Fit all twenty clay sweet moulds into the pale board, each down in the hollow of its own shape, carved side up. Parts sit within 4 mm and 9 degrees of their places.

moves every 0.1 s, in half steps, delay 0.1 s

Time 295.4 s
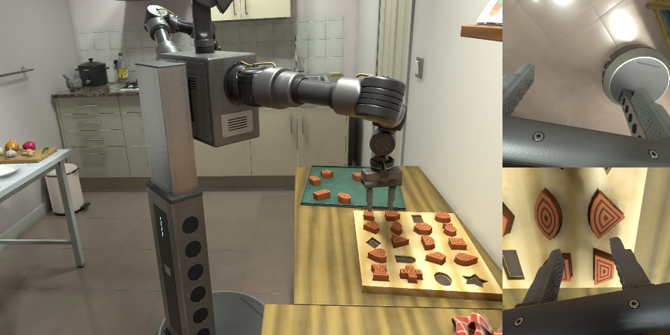C520 R590651546500600500400500495052e572555492 L450594758500600500558500419110e395504736

R473500599500478500500
R473500597500478500500e559494593
R473500597500480500500
R475498599502480500500
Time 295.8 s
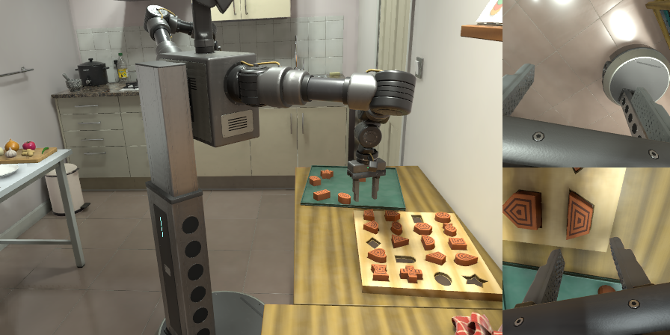C520 R584651566500600500402500479052e585555510 L450594758500600500558500419110e395504736

R473502599502480500500
R473504599500480500500
R474510589500480502500
R478516577500482502500
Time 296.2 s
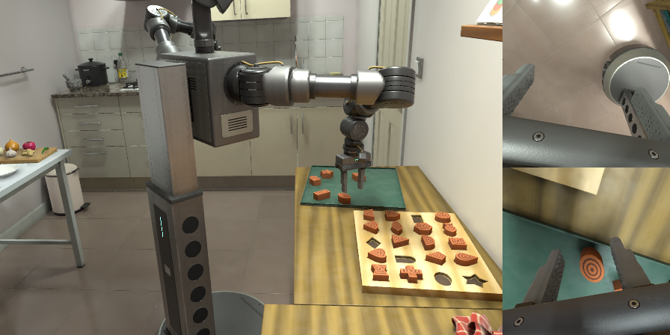C520 R579651588500600500406500465052e594556533 L450594758500600500558500419110e395504736

R484524556500486500500e511512567
R490530535502492498500
R495526517502496500500
hold
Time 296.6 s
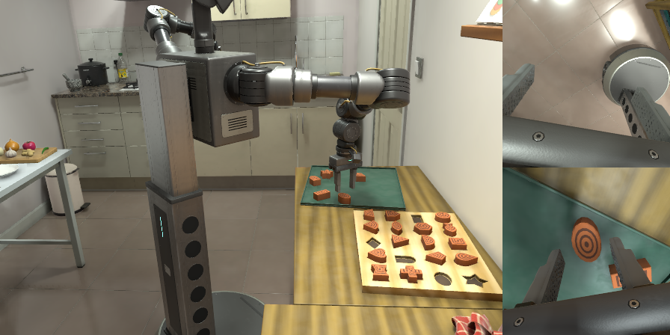C520 R576657598500600500410500457052e596559548 L450594758500600500558500419110e395504736

hold
hold
hold
R500514500
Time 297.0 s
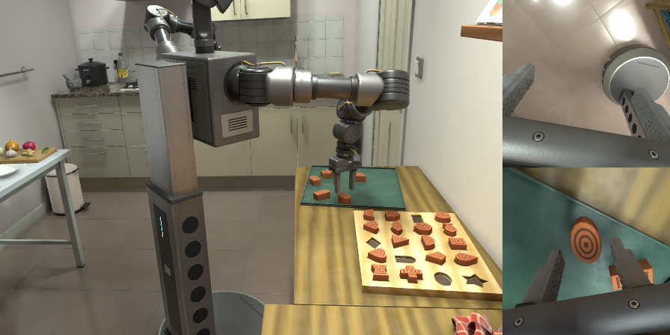C520 R576658599500600500410500456052e596560549 L450594758500600500558500419110e395504736

R500530500
R500532500
R502526500
R500516500
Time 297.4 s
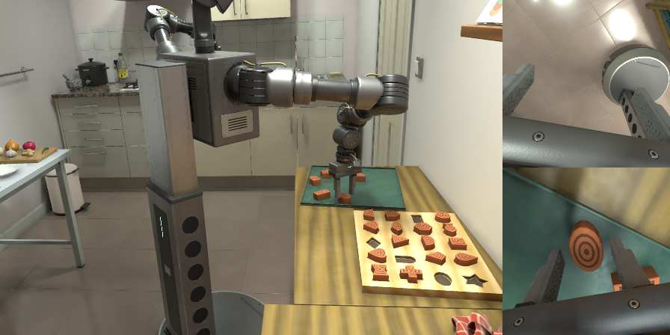C520 R576663599500600500410500456052e596564549 L450594758500600500558500419110e395504736

R498508500
hold
hold
R500500500500500498475
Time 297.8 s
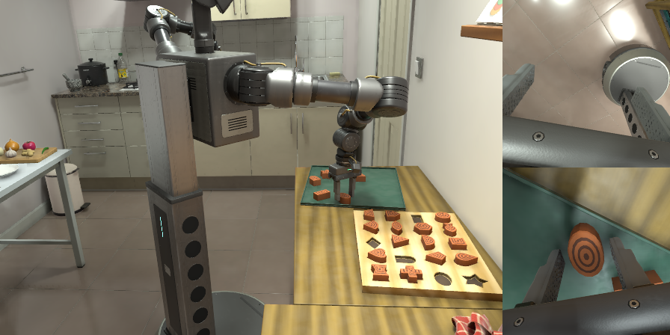C520 R576665599500600500410500456052e596565550 L450594758500600500558500419110e395504736

hold
hold
hold
hold
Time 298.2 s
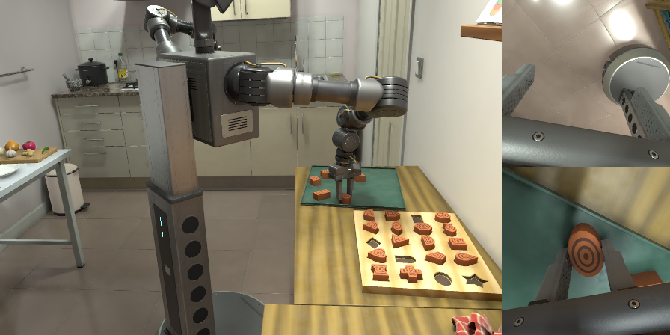C520 R576665599500600500410501456034e596565550 L450594758500600500558500419110e395504736

hold
R500500500500500502491
hold
R500500500500500500500
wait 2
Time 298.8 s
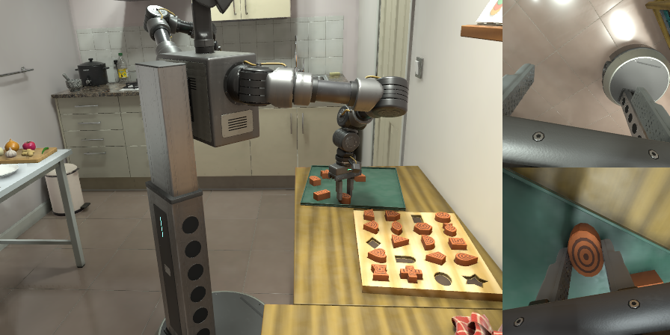C520 R576665599500600500410500456034e596565550 L450594758500600500558500419110e395504736

R500486500
R500470500
R500456500
R501450496
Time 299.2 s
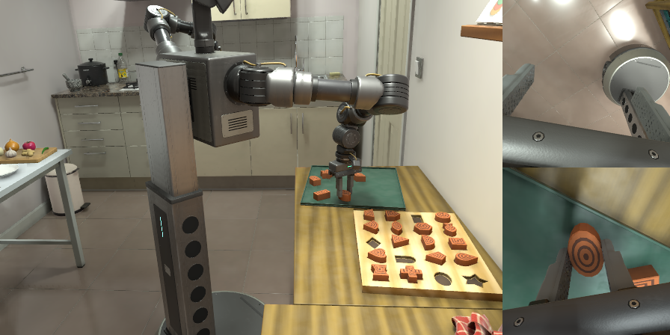C520 R576661599500600500410500456034e596563549 L450594758500600500558500419110e395504736

R505456485
R508468465500504500500e497472461
R516480442500508500500e491480435
R522486421500510500500e483488412
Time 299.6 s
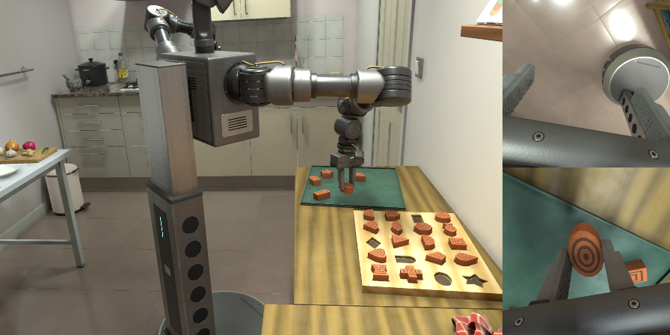C520 R577652594500600500409500458034e596557544 L450594758500600500558500419110e395504736

R525492405500512500500e473494396
R528496395500514500500e463496386
R529496393500516500500e455494387
R529498391500516500500
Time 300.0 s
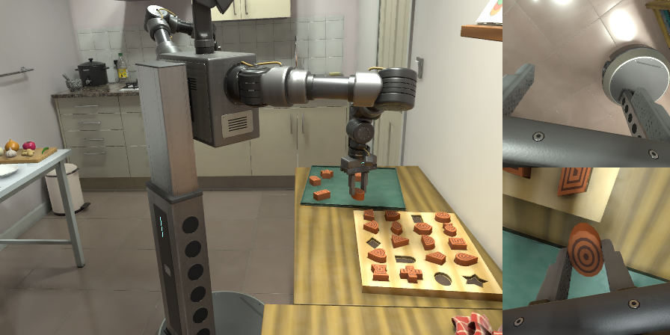C520 R583651573500600500406500467034e590555522 L450594758500600500558500419110e395504736

R529500391498516500500
R529500393498514500500
R529500391500514500500
R529500391500516500500
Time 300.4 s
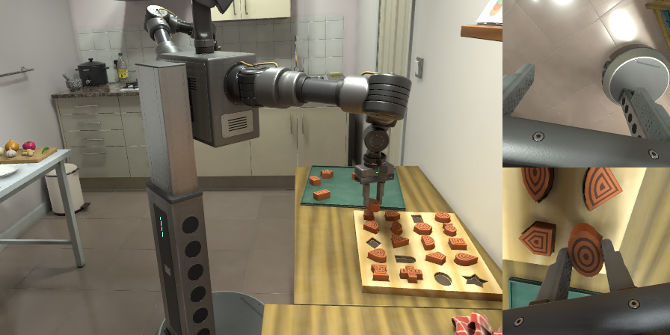C520 R589651550500600500403500478034e578555500 L450594758500600500558500419110e395504736

R529500393498516500500
R529498393498514500500
R529500391500514500500
R529500393500516498500
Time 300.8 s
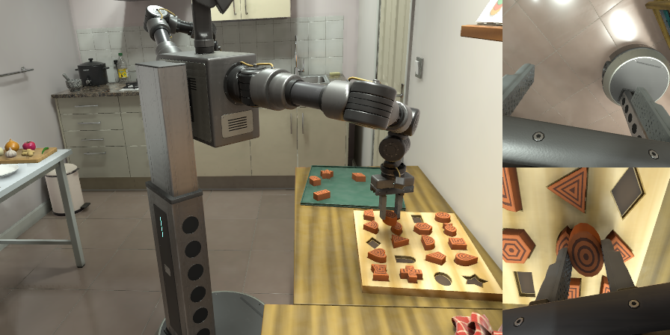C520 R595651527500600500401500489034e564556484 L450594758500600500558500419110e395504736

R529500393498516498500
R529498393498516500500
R531498394498514500500e474504485
R529500393498514500500e482508489
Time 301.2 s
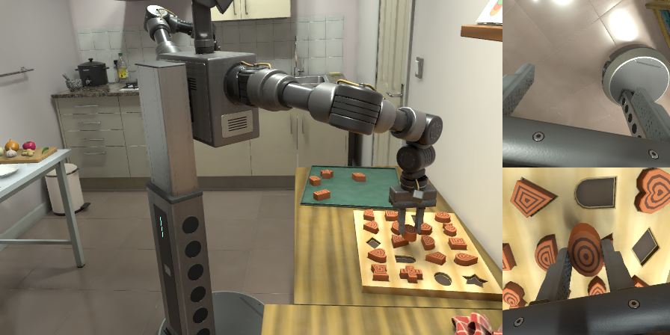C520 R602651503500600500400500501034e554557477 L450594758500600500558500419110e395504736

R529502393500516500500
R528504395500516500500
R526508409498512500500
R521512426498510498500
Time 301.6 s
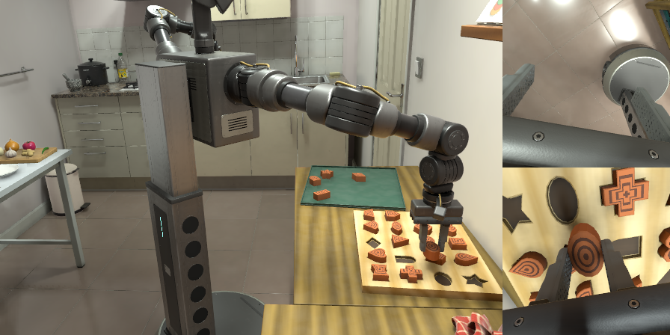C520 R607651481500600501401499512034e552557476 L450594758500600500558500419110e395504736

R514516452498508500500
R509516473498506500500
R504510489
hold
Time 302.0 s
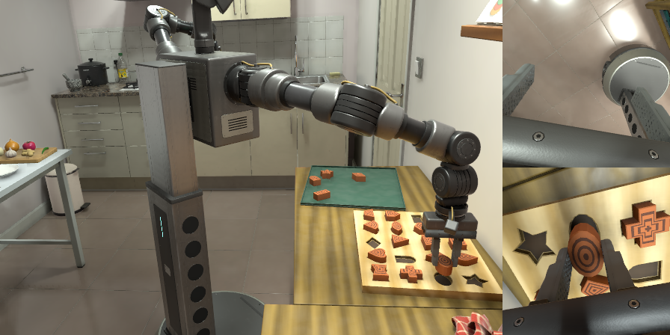C520 R610655471500600500401500517034e556557478 L450594758500600500558500419110e395504736

hold
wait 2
R500514500
R500528500
R500532498
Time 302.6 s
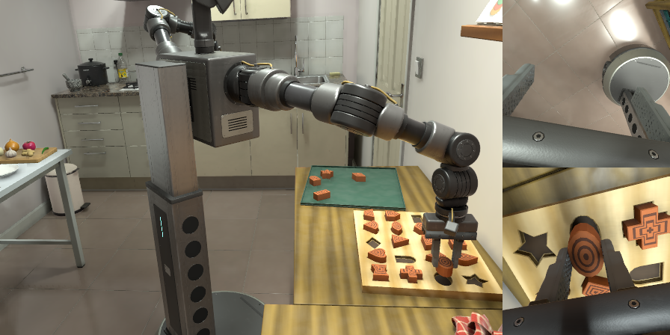C520 R610656471500600500401500517034e556558479 L450594758500600500558500419110e395504736

R500524500
R500518500
R500512500
R500506500
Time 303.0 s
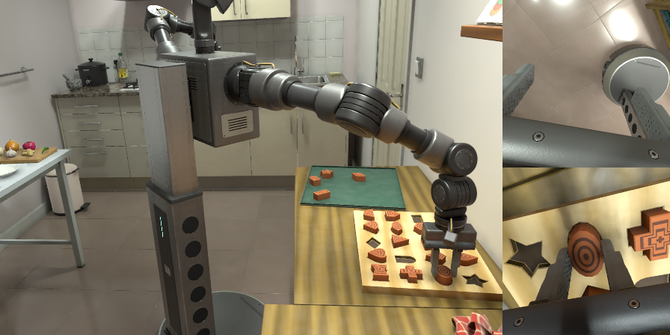C520 R610662471500600500401500517034e559558480 L450594758500600500558500419110e395504736

hold
hold
hold
R500500500500500500511
hold
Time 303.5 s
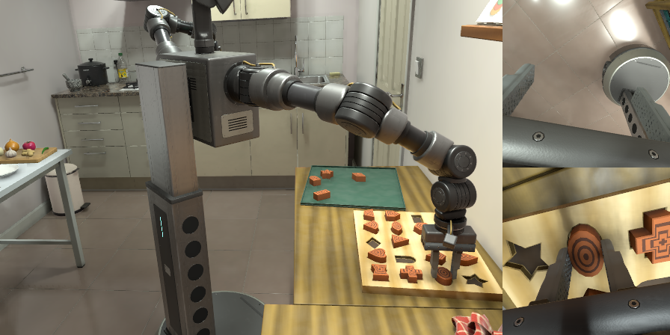C520 R610663471500600500401500517034e559558481 L450594758500600500558500419110e395504736

hold
hold
R500488502
R500466502
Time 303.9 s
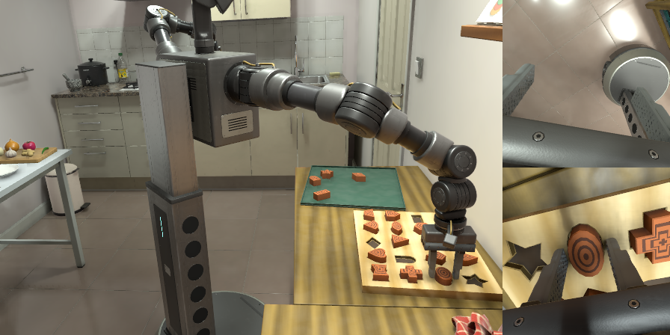C520 R610663471500600500401500517045e559558481 L450594758500600500558500419110e395504736

R497456508
R494456521500498500500
R490464543500494500526
R484474566500492500500
